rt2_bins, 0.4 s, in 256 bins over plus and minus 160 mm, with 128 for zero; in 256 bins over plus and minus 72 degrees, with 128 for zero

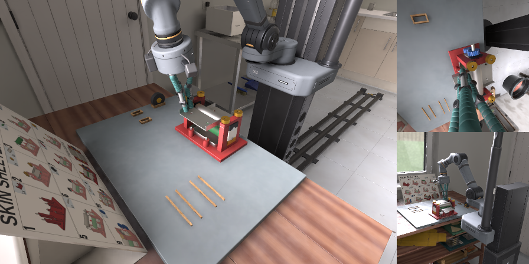R 553 17 133, -24 0 -97, -82 -53 21, 7. Base. Camera 914 474 467, -54 -60 -60, -76 65 3

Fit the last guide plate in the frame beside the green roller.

0 128 128 123 129 127 128 255 128 128 128
